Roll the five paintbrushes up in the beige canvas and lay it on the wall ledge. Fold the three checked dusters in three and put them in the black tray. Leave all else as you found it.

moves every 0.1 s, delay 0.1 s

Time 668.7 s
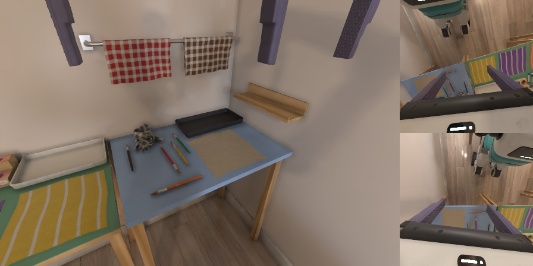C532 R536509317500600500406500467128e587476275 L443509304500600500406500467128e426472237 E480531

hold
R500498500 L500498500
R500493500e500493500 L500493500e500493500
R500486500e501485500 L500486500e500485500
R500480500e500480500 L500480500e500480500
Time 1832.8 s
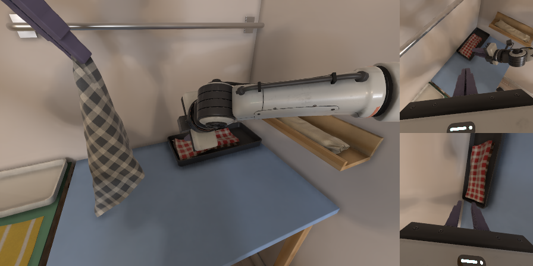C532 R491571367474564572524577441030e579515295 L453512331530583547590492458002e388508268 E500532

hold
hold
hold
hold
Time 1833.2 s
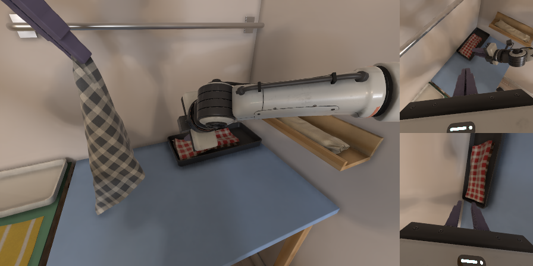C532 R491571367474564572524577441030e579515295 L453512331530583547590492458002e388508268 E500532

hold
hold
hold
hold
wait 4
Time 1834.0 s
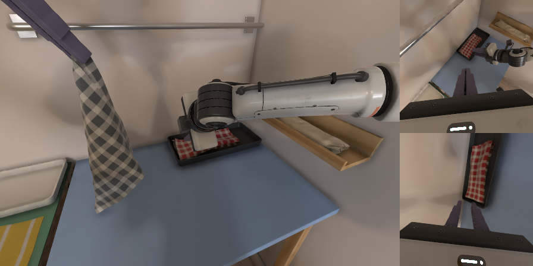C532 R491571367474564572524577441030e579515295 L453512331530583547590492458002e388508268 E500532

hold
hold
hold
hold
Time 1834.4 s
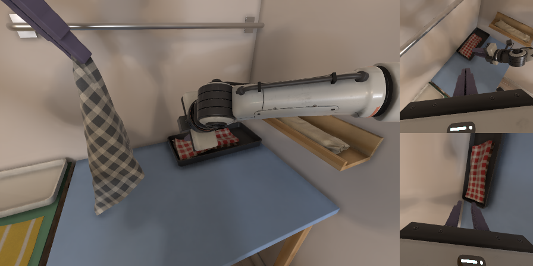C532 R491571367474564572524577441030e579515295 L453512331530583547590492458002e388508268 E500532

hold
hold
hold
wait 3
R500501500e500498501 Le498498499
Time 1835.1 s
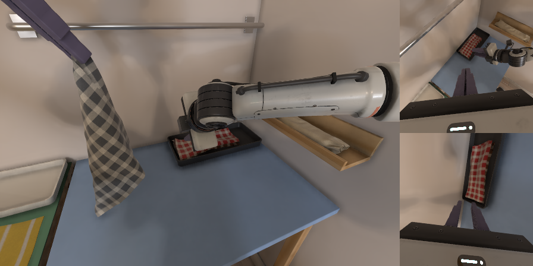C532 R491571367474564572524577441030e579515295 L453512331530583547590492458002e388508268 E500532

Re500496502 L500501500e496496499
Re499495502 Le495496499
Re499494502 Le495495498
Re499494502 Le495494498
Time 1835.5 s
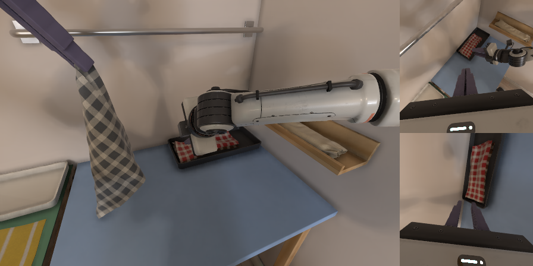C532 R489577368474564573524577441030e576519296 L450518332530583547590492458002e384512269 E500532

Re499493503 Le494493498
Re499492503 Le493492498
Re499492503 Le493491497
Re499492503 Le493491497
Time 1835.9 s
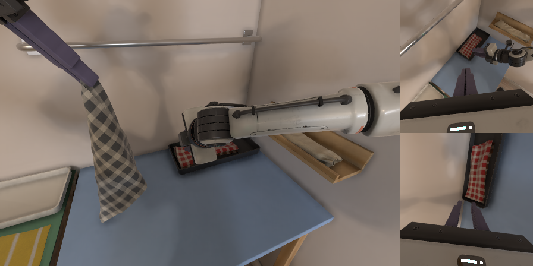C532 R489583368475564573523577441030e575522296 L450525333530583547590492457002e380516269 E500532

Re498491503 Le493490497
Re498491503 Le493490496
R500501500e498492503 Le494490496
Re498493503 Le494490497
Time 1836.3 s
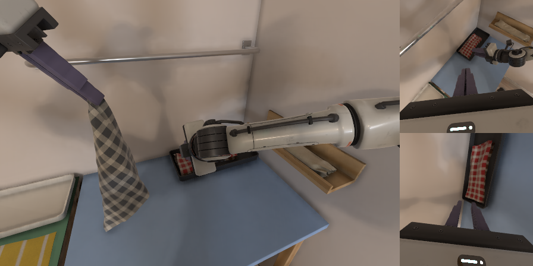C532 R489592366475564573524577441030e575527297 L450533331530583547590492457002e378520265 E500532

Re498492503 Le494489496
Re498492502 Le494489496
Re498492502 Le495489496
Re498493502 Le495489496
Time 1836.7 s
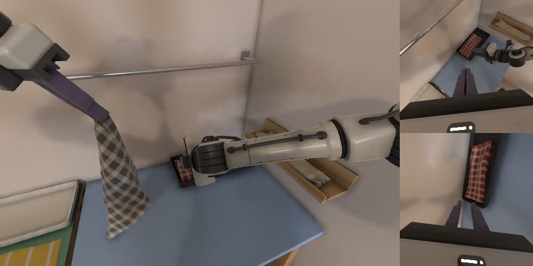C532 R488599368474564572524577441030e574530300 L450540332529583547591492458002e376522264 E500532

Re498493502 Le495488496
R500499500e498492502 Le495487496
Re498492501 Le495487495
Re498493501 Le496488496
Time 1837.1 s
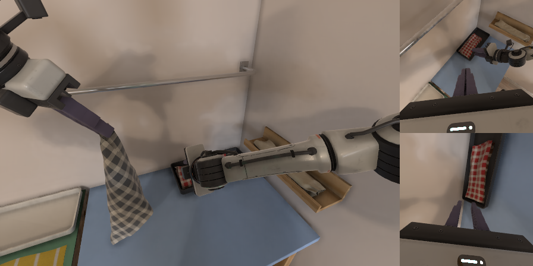C532 R485608365474564573524577441030e570536298 L447549329530583547590492458002e370526260 E500532

Re498494501 Le497490497
Re498495500 L500499500e498492498
Re499496500 Le498493498
R500499500
